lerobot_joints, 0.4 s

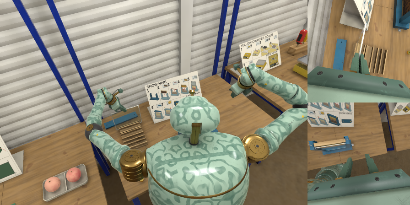R joints 121 68 -65 130 -137 145 -18, 387 -304 444, 44 -8 -90, 34 -91 25, 40. L joints 86 46 -72 57 -106 97 -97, 621 332 196, 11 -46 -88, -97 -24 0, 4. Torso joints 294. Base. Camera -314 132 1139, 72 -1 -70, -10 -99 -9
{"right_j1.pos": 120.6, "right_j2.pos": 67.9, "right_j3.pos": -64.9, "right_j4.pos": 130.5, "right_j5.pos": -137.1, "right_j6.pos": 144.5, "right_j7.pos": -18.5, "right_grip.pos": 36, "left_j1.pos": 85.8, "left_j2.pos": 46.0, "left_j3.pos": -72.1, "left_j4.pos": 57.3, "left_j5.pos": -105.9, "left_j6.pos": 97.2, "left_j7.pos": -97.4, "left_grip.pos": 3, "t1.pos": 294.1, "forward.pos": 0.0, "left.pos": 0.0, "turn_left.pos": 0.0}

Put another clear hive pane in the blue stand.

{"right_j1.pos": 120.6, "right_j2.pos": 67.9, "right_j3.pos": -64.9, "right_j4.pos": 130.5, "right_j5.pos": -137.1, "right_j6.pos": 144.5, "right_j7.pos": -18.5, "right_grip.pos": 36, "left_j1.pos": 90.9, "left_j2.pos": 46.3, "left_j3.pos": -73.3, "left_j4.pos": 57.6, "left_j5.pos": -106.7, "left_j6.pos": 102.5, "left_j7.pos": -97.5, "left_grip.pos": 0, "t1.pos": 294.2, "forward.pos": 0.0, "left.pos": 0.2, "turn_left.pos": 0.0}
